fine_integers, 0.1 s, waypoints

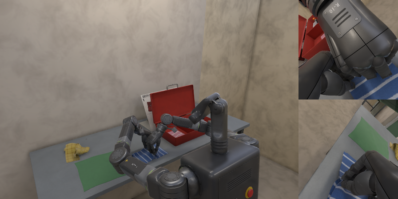R 507 -10 44, 0 -1 -100, -1 100 -1, 0, tips 15 39 125, 21 51 126, 4 50 126, -13 47 122, -28 49 109. L 596 -8 45, 0 0 -100, -1 100 0, 0, tips 14 -38 126, 19 -53 126, 4 -52 127, -13 -47 122, -28 -49 109. Base. Camera -380 598 782, 79 -51 -34, -55 -84 -1
50714,-1000,4442,154,-31413,91,0,1459,3928,12534,2088,5101,12571,389,5032,12573,-1284,4687,12161,-2792,4888,10936,59559,-848,4499,177,-31366,-71,0,1397,-3778,12591,1888,-5333,12637,412,-5177,12660,-1257,-4679,12202,-2800,-4855,10917,0,0,0

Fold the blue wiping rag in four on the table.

50688,-1004,6906,151,-31402,75,0,1773,6548,11458,1950,3732,12019,465,4356,12238,-1280,4665,12152,-2778,4913,10934,59571,-930,6891,173,-31356,-76,0,1807,-6585,11506,1953,-3762,12063,462,-4359,12240,-1255,-4762,12199,-2788,-4929,10915,23,-34,0
